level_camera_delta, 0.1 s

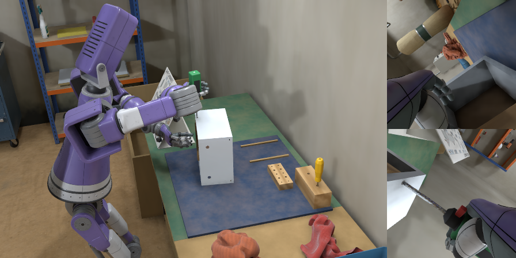R 7 793 1736, 96 6 27, -27 6 96, 0, tips 17 46 120, 20 59 121, 5 48 123, -12 57 120. L -80 994 1680, 100 1 -8, 8 -1 100, 54, tips 15 -12 124, 21 -81 125, 4 -81 125, -12 -81 122. Base. Camera 1999, -3 49 87, 100 6 0

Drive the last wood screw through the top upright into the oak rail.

R499504499499501501500t505536476i500494498m500488494r500501500 L501495530500503505501t500500500i500500500m500500500r500500500 B500500500
